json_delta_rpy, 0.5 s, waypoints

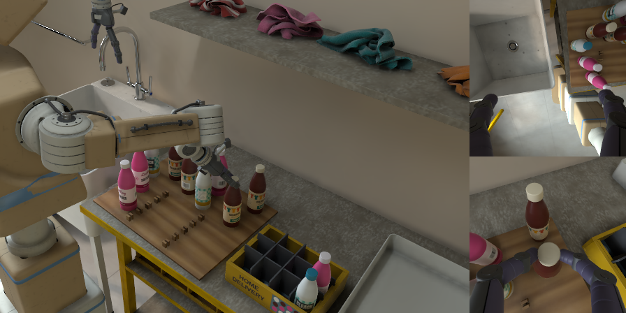R 542 -241 190, 63 -23 -74, -34 -94 0, 22, tips 0 -18 146, 0 20 146. L 454 280 454, 0 0 -100, 0 -100 0, 126, tips 0 75 146, 0 -74 147. Base. Camera -275 -959 1051, 61 54 -58, 70 -71 7

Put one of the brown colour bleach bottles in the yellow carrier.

{"right": {"position": {"x": 0.5, "y": -7.4, "z": 41.2}, "grip": 0.05, "thumb": {"thumb_x": 0.0, "thumb_y": 19.2, "thumb_z": -8.4}, "index": {"index_x": 0.0, "index_y": -30.3, "index_z": -14.1}}, "left": {"position": {"x": 0.5, "y": -0.1, "z": -0.1}}}
